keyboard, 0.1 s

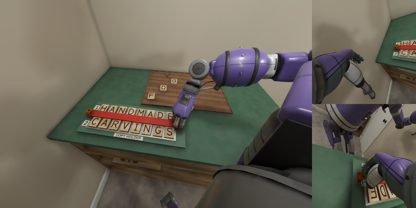R 112 391 254, 1 100 0, -58 0 -82, 16, tips 8 32 123, 24 62 125, 6 63 125, -10 40 63. L -397 198 47, 0 100 0, 64 0 -76, 96, tips 15 12 123, 21 -106 124, 4 -106 125, -13 -107 122. Base. Head -40 47. Camera 444, 0 73 68, 100 0 0

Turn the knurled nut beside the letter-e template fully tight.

R> d1 e8 x16
